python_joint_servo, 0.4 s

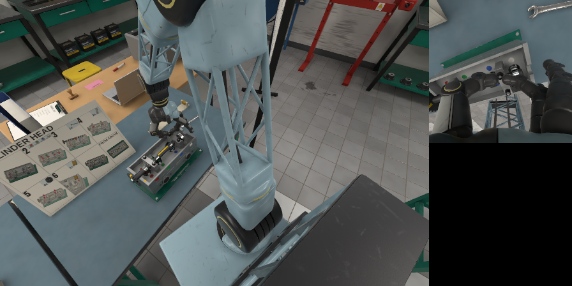R joints -1 14 -3 126 2 41 94, 548 -9 151, 0 1 -100, -12 -99 -1, 5, tips 0 -16 158, 30 95 176, 0 13 161, -30 95 176. Torso joints 476. Base. Camera -1 158 780, 48 -37 -79, -61 -79 0
arm.servo_j([-0.022, 0.236, -0.048, 2.202, 0.028, 0.709, 1.642])
arm.gripper.move(0.005)
arm.move_thumb(0.000, -0.016, 0.158)
arm.move_index(0.030, 0.095, 0.176)
arm.move_middle(0.000, 0.013, 0.161)
arm.move_ring(-0.030, 0.095, 0.176)
torso.move(0.476)
base.move(0.000, 0.000, 0.000)

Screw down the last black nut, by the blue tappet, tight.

arm.servo_j([-0.141, 0.240, -0.181, 2.201, 0.079, 0.708, 2.323])
arm.gripper.move(0.000)
arm.move_thumb(0.000, -0.011, 0.154)
arm.move_middle(0.000, 0.002, 0.155)
arm.move_ring(-0.030, 0.095, 0.177)
